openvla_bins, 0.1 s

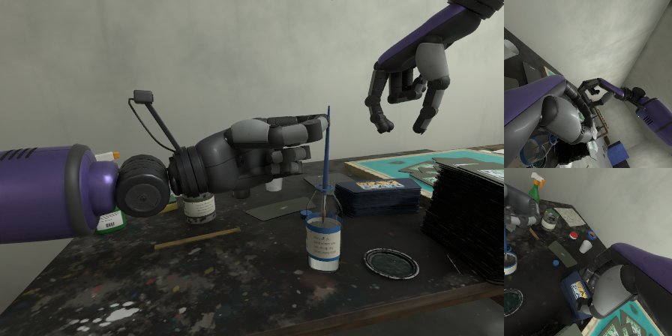R 359 -108 607, 6 97 25, -61 -16 78, 50, tips 26 44 218, 41 120 220, 11 120 219, -17 70 116, -37 68 105. L 135 -79 446, 91 -14 -38, -33 26 -91, 0, tips 29 -74 196, 32 -94 197, 12 -79 110, -17 -75 98, -39 -73 89. Camera 338, -6 -96 -26

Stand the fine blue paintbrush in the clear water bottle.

128 128 128 128 128 128 76 128 128 128 128 128 128 128 128 128 128 128 128 128 128 128 128 140 131 128 128 128 0 128 128 128 128 128 128 128 128 128 128 128 128 128 128 128
